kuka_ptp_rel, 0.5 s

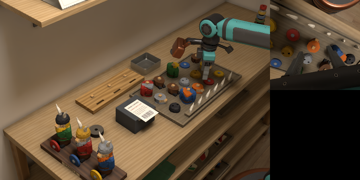R joints -4 -13 113 1 80 -40, 521 36 114, 0 1 -100, -69 72 1, 60. Base. Camera -240 1190 1043, 57 -55 -61, -68 -73 3

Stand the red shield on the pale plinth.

PTP_REL {A1 6.33, A2 2.29, A3 2.01, A4 0.04, A5 -4.42, A6 -11.46}
